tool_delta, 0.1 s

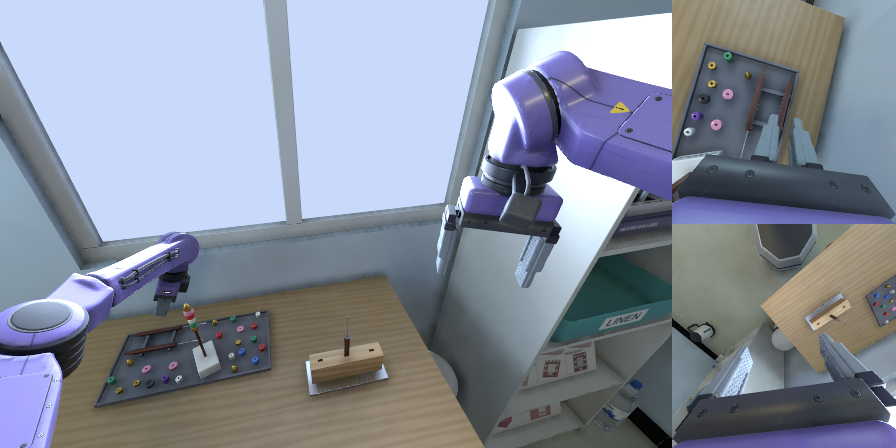R 202 250 301, 0 100 0, -97 0 25, 94. L -477 591 542, -43 90 -9, -30 -5 95, 19. Base. Camera 698, 0 51 86, 100 0 0

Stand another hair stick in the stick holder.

R500500500500500500500 L486499533501507510500 B500500500
